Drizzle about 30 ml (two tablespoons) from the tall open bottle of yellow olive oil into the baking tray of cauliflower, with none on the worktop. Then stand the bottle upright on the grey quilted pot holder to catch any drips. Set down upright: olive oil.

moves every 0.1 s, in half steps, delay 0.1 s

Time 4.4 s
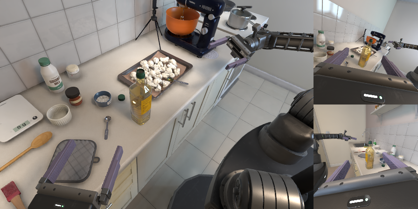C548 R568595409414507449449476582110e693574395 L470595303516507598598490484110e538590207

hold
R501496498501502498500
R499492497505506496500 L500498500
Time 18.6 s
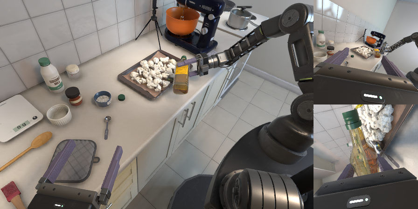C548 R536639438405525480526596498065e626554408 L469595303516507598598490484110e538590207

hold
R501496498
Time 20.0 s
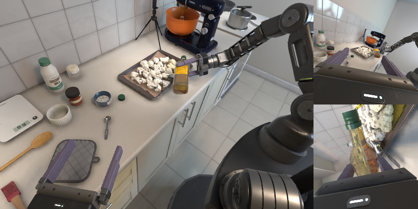C548 R536639438405525480526596498065e626554408 L469595303516507598598490484110e538590207

hold
hold
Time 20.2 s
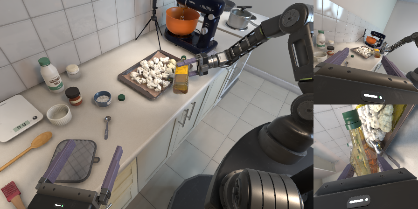C548 R536639438405525480526596498065e626554408 L469595303516507598598490484110e538590207

hold
hold
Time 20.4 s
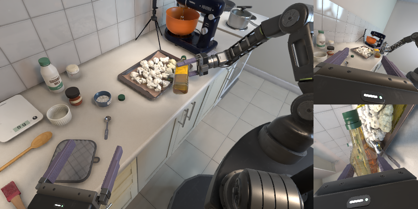C548 R536639438405525480526596498065e626554408 L469595303516507598598490484110e538590207

hold
hold
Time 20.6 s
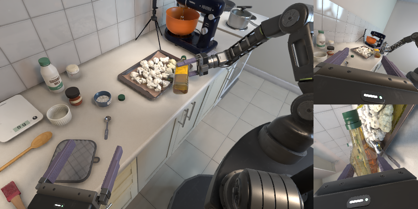C548 R536639438405525480526596498065e626554408 L469595303516507598598490484110e538590207

hold
hold
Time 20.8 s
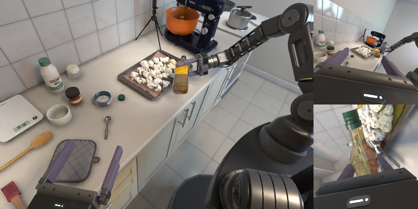C548 R536639438405525480526596498065e626554408 L469595303516507598598490484110e538590207

R503494499504500500500
R503490499513500499500
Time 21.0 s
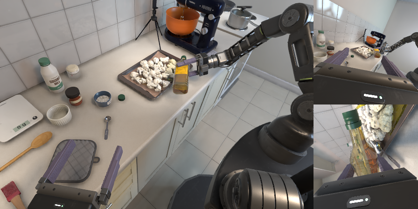C548 R536639438405526480526596499065e626554408 L469595303516507598598490484110e538590207

R504482500520500498500
R503472499523500498500
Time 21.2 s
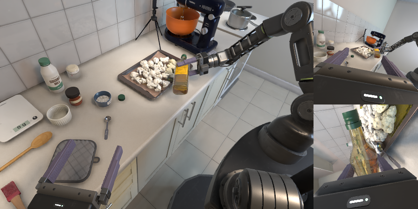C548 R536638438406527482527596503065e627552407 L469595303516507598598490484110e538590207

R494460491525498497500
R481452478528498497500
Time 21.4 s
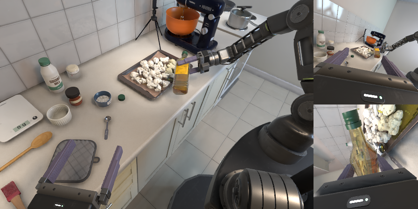C548 R536634438406531485528595515065e628549404 L469595303516507598598490484110e538590207

R459452457524496499500
R441458439521492501500
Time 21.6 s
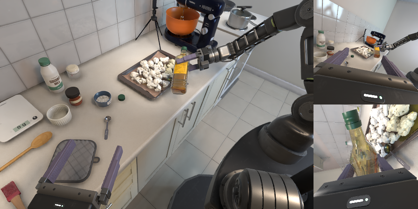C548 R532629435407534488530592527065e630544399 L469595303516507598598490484110e538590207

R432468431515490502500
R432476428511490502500
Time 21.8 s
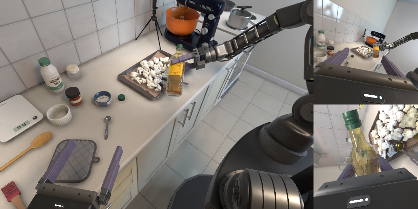C548 R527626429407534488529590534065e630540396 L469595303516507598598490484110e538590207

R433482427508490503500
R433484427508490503500
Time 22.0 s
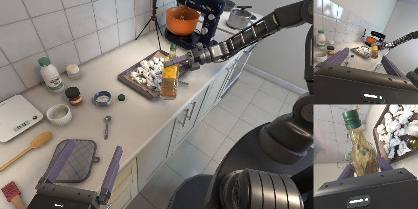C548 R518624421407535487527588540065e628539394 L469595303516507598598490484110e538590207

R433486429510490504500
R437488434510492504500
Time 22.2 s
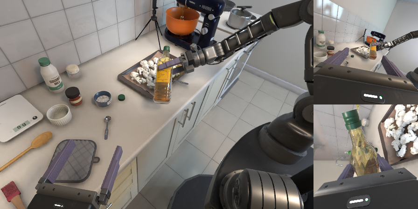C548 R508622411408535484524586546065e625539392 L469595303516507598598490484110e538590207

R456490451506494502500
R474492470503496502500
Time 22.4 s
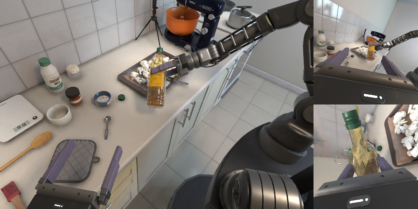C548 R501621404408535483522584550065e621539391 L469595303516507598598490485110e538590207

R490494486
hold
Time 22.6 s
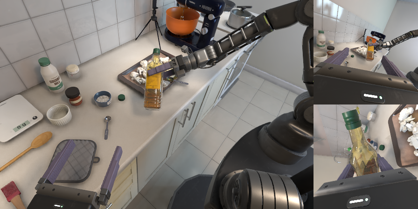C548 R499621402408535483521583552065e619539391 L469595303516507598598490484110e538590207

hold
R504496500498500499500
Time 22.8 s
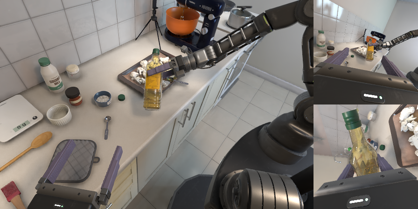C548 R499621402408534483521583552065e619539391 L469595303516507598598490484110e538590207

hold
R499496494
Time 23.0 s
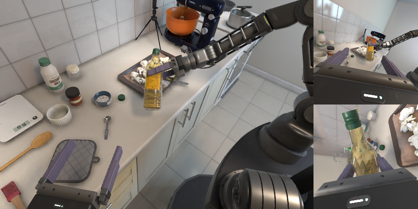C548 R499621402408535483522582552065e619539391 L469595303516507598598490484110e538590207

R488496485501498503500
R473492471505496503500e477500488
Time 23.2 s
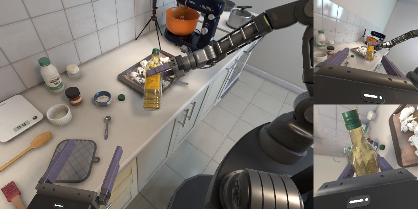C548 R498621401408535483522582553065e619539391 L469595303516507598598490484110e538590207

R456490451511494502500e467500481
R439488433515492502500
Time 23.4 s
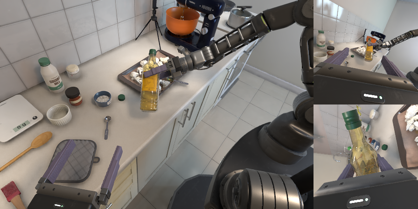C548 R494620397408535483520580556065e617539389 L469595303516507598598490484110e538590207

R432486428518490505500
R431486426520488506500
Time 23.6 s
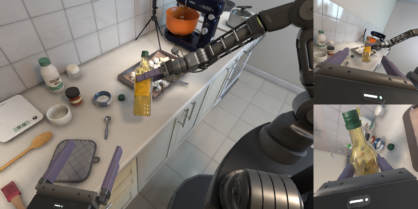C548 R486620389408535482517576563065e612539387 L469595303516507598598490485110e538590207

R431484426522488507500
R431482426525490506500
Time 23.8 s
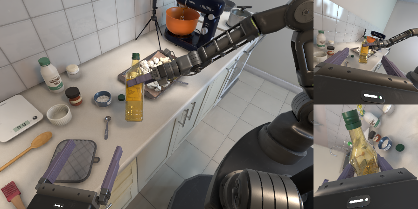C548 R480619384408535481514572568065e607540385 L469595303516507598598490485110e538590207

R432482424526490507500
R433480422528488508500
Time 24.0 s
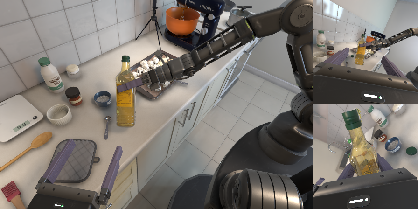C548 R469617373408535482508563578065e601541381 L469595303516507598598490485110e538590207

R434480425529488507500
R434478425529488507500
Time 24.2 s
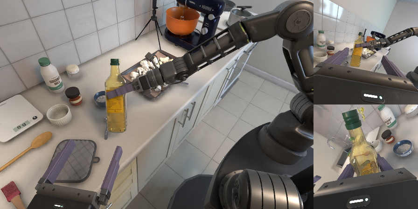C548 R461615365408535482503553585065e595542375 L469595303516507598598490485110e538590207

R435478423530486509500
R436480422530486509500
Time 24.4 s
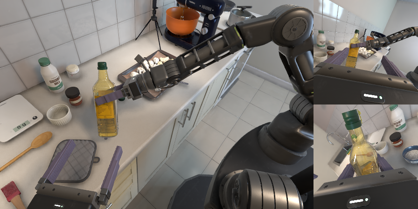C548 R454614357408535481498543590065e590544369 L469595303516507598598490485110e538590207

R436482422531488508500
R439484424531488508500
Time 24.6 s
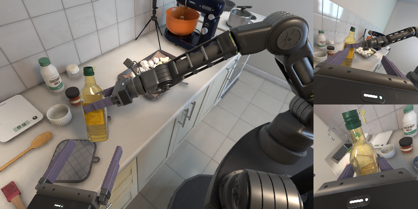C548 R446612348408534481492531595065e584547363 L469595303516507598598490485110e538590207

R444488424528488508500
R450496430525490506500
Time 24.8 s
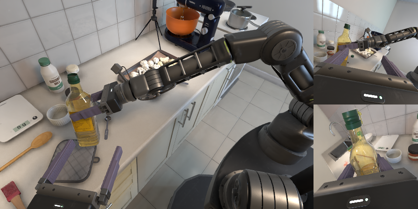C548 R439611339408534481486519597065e580550357 L469595303516507598598490485110e538590207

R454504438520490506500
R464514449517492506500
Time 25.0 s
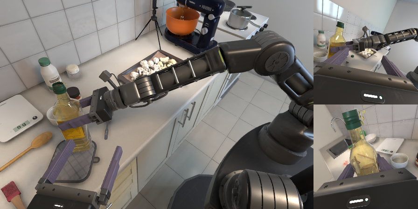C548 R433612331408535480482510598065e575555352 L469595303516507598598490485110e538590207

R474524462511494505504
R485528471508496503500
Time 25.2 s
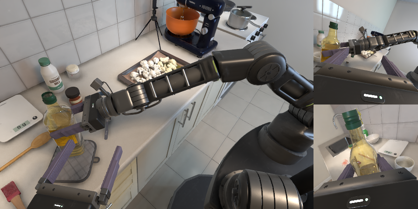C548 R429614326408534479479503598065e572561349 L469595303516507598598490485110e538590207

R491528487
R499522494502498501500
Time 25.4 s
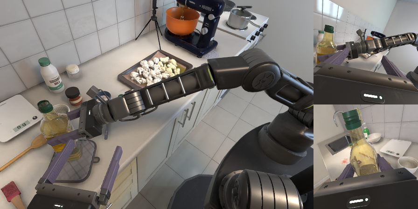C548 R427618323408534479478501598065e569565346 L469595303516507598598490485110e538590207

R503516499
R503508502
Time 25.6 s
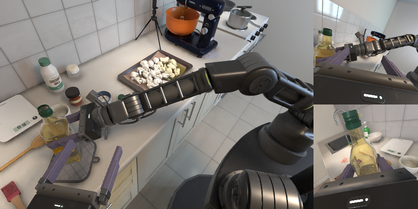C548 R426620323408534479478501597065e568567345 L469595303516507598598490485110e538590207

R504500500502500501500
R504498500
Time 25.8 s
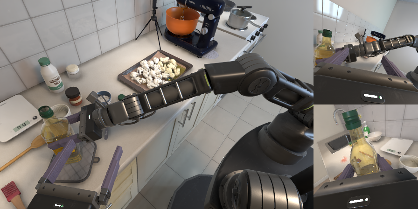C548 R426622323408534479477501597065e568568345 L469595303516507598598490484110e538590207

hold
hold
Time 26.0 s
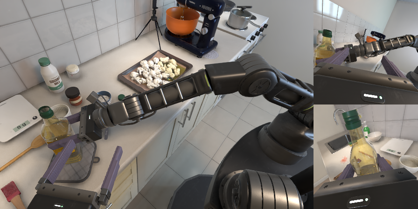C548 R426622323408534479477500597065e568568344 L469595303516507598598490484110e538590207

R502500501502500501534
hold
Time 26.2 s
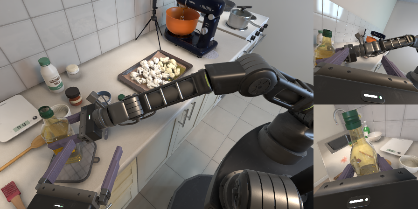C548 R426622323408534479477500597065e568568344 L469595303516507598598490484110e538590207

hold
R503500502
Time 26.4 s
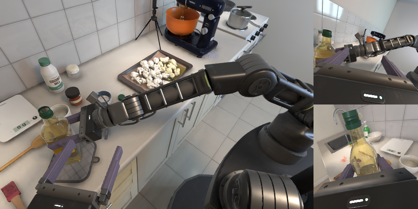C548 R426622323408534479477500597069e568568344 L469595303516507598598490484110e538590207

hold
hold
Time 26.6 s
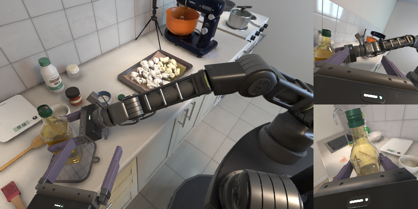C548 R426622323408534479477500597087e568568344 L469595303516507598598490484110e538590207

hold
hold
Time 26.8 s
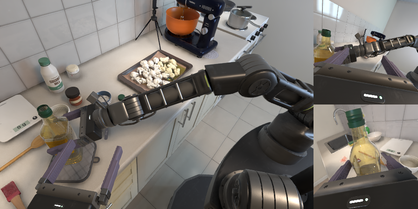C548 R426622323408534479477499597099e568568344 L469595303516507598598490484110e538590207

R507496500500500500511
R515494502
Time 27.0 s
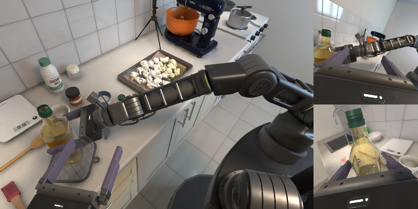C548 R426622323408534479477499597099e568568344 L469595303516507598598490484110e538590207

R528488504
R545480507
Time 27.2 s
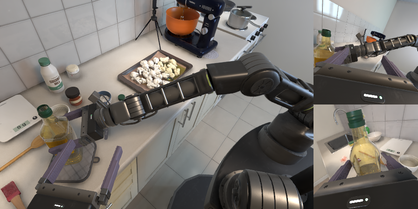C548 R428621323408534479477499597102e569566343 L469595303516507598598490484110e538590207

R560474514
R574472518
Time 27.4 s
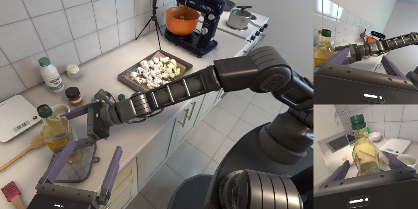C548 R432620324408534479477499597110e572561341 L469595303516507598598490484110e538590207

R576472518
R567474514
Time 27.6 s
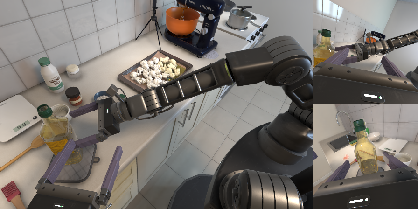C548 R442616326408533479478499597110e577553340 L469595303516507598598490484110e538590207

R552478512
R535486508
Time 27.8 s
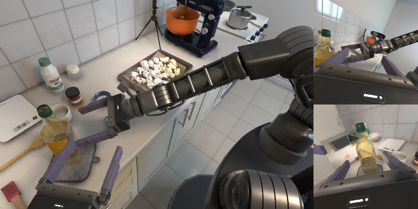C548 R448613328408533479478499597110e582547340 L469595303516507598598490484110e538590207

R521492504
R511496502
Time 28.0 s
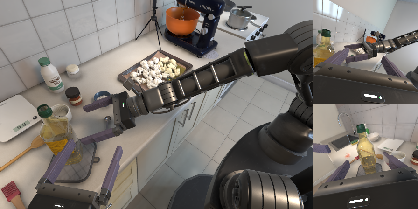C548 R451612329408534479478499597110e585544340 L469595303516507598598490484110e538590207

hold
hold
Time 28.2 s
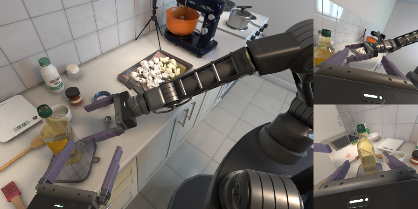C548 R452612329408534479478499597110e586543340 L469595303516507598598490484110e538590207

hold
hold
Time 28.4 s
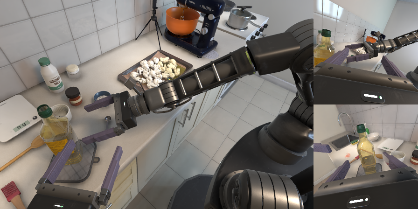C548 R452612329408534479477499597110e586543340 L469595303516507598598490484110e538590207

hold
hold
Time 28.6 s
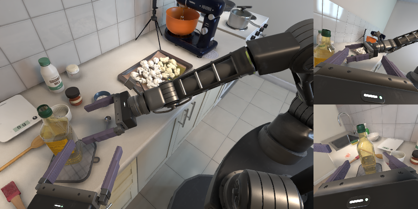C548 R452612329408534479477499597110e586543340 L469595303516507598598490484110e538590207

hold
hold
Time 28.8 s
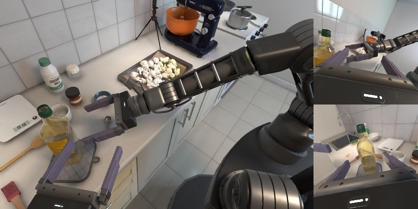C548 R452612329408534479477499597110e586543340 L469595303516507598598490484110e538590207

hold
hold
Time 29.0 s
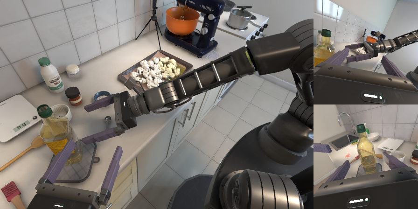C548 R452612329408534479477499597110e586543340 L469595303516507598598490484110e538590207

hold
hold
